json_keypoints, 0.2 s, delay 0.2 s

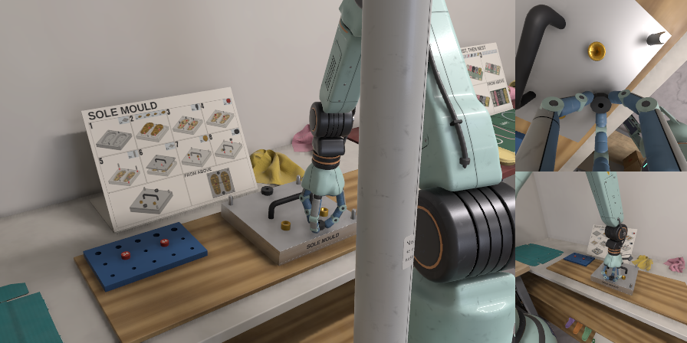R 385 -145 71, 2 0 -100, -100 -6 -2, 26, tips 0 -21 146, 18 10 146, -19 11 146. Base. Camera -297 527 657, 73 -53 -44, -58 -82 3
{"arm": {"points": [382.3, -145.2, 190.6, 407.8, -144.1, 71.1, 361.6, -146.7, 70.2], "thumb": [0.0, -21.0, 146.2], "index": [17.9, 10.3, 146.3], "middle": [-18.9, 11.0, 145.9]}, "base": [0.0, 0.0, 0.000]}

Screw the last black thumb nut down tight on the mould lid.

{"arm": {"points": [381.6, -144.6, 190.9, 411.0, -145.0, 71.5, 356.8, -144.5, 70.4], "thumb": [0.0, -24.0, 146.2], "index": [20.9, 12.3, 146.3], "middle": [-22.2, 12.8, 146.3]}, "base": [0.0, -0.2, 0.000]}
